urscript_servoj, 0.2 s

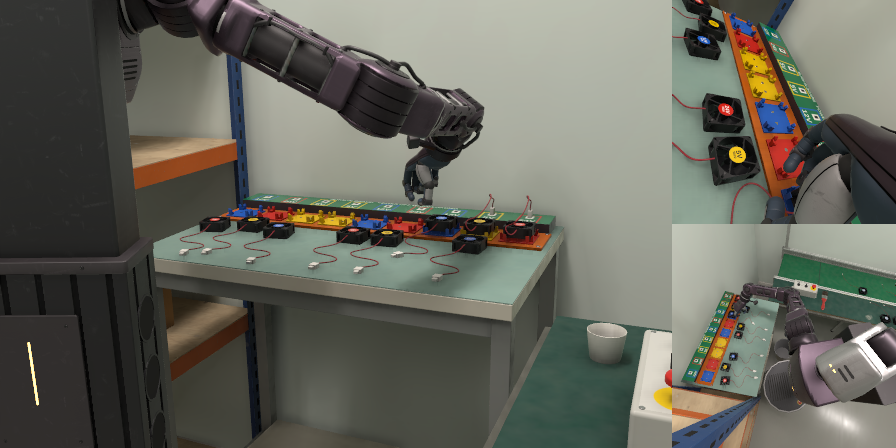R joints -30 57 31 81 98 -63 -58, 319 -496 78, -1 9 -100, 91 41 3, 14, tips 14 20 90, 15 57 91, 5 36 62, -8 34 56, -18 32 50. Torso joints 732. Base. Camera -962 -442 379, 97 7 -25, 6 -100 -3
servoj([-0.5253, 1.0025, 0.5478, 1.4069, 1.7150, -1.0979, -1.0136])
rq_move(210)
set_thumb([0.014, 0.020, 0.090])
set_index([0.015, 0.057, 0.091])
set_middle([0.005, 0.036, 0.062])
set_ring([-0.008, 0.034, 0.056])
set_little([-0.018, 0.032, 0.050])
set_torso([0.732])
set_base([0.000, 0.000, 0.0000])

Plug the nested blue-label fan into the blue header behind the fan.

servoj([-0.5032, 1.0150, 0.5081, 1.3620, 1.7911, -1.2024, -1.1888])
rq_move(221)
set_thumb([0.014, 0.023, 0.089])
set_index([0.015, 0.053, 0.090])
set_middle([0.005, 0.036, 0.061])
set_ring([-0.008, 0.034, 0.055])
set_little([-0.017, 0.032, 0.049])
